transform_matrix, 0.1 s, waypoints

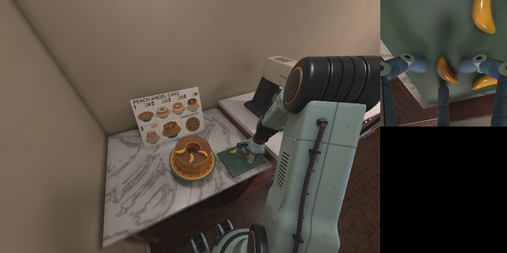R 297 -286 17, 0 1 -100, 66 -75 -1, 47, tips 0 -32 133, 27 16 133, -27 15 133. Base. Camera 51 179 650, 67 -27 -69, -38 -93 0
matrix: 0.749 0.663 0.000 0.297 0.663 -0.749 0.007 -0.286 0.004 -0.005 -1.000 0.017; gripper: 0.047; thumb: 0.000 -0.032 0.133; index: 0.027 0.016 0.133; middle: -0.027 0.015 0.133
base: 0.000 0.000 0.000

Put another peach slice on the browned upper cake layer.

matrix: 0.756 0.655 0.001 0.298 0.655 -0.756 0.005 -0.287 0.005 -0.003 -1.000 0.009; gripper: 0.046; thumb: 0.000 -0.031 0.133
